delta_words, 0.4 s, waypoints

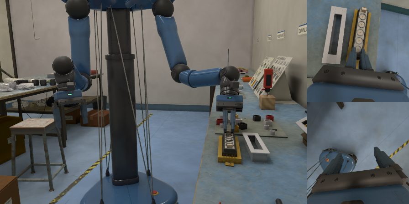R -316 262 986, 14 97 -19, -79 -1 -62, 94. L 267 277 929, -15 80 -58, -97 0 26, 15. Base. Camera 330, 0 19 98, 100 2 0

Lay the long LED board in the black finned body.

R right 0 L left 1 down 3 near 1 tipaway 2 close 6 B500500500
